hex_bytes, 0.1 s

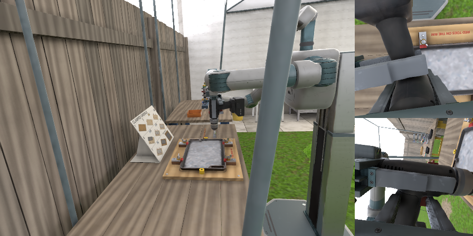R 255 324 1328, -4 1 -100, 2 100 1, 51. L 208 370 1343, 0 100 0, -9 0 -100, 57. Base. Camera 1372, -2 27 96, 100 8 0

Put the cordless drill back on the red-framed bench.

800800800800800800AEC7FD804801800800800A19800800800
